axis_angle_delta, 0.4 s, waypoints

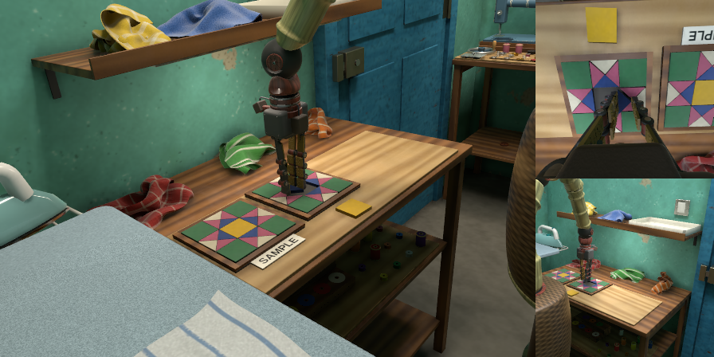R 573 288 811, 0 0 -100, -12 99 0, 26. Camera -150 893 1273, 72 -54 -43, -63 -77 -9

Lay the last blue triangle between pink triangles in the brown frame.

position: 0.0 0.3 -0.8; rotation: 0.67 -0.69 -0.27 0.1; gripper: 2.1
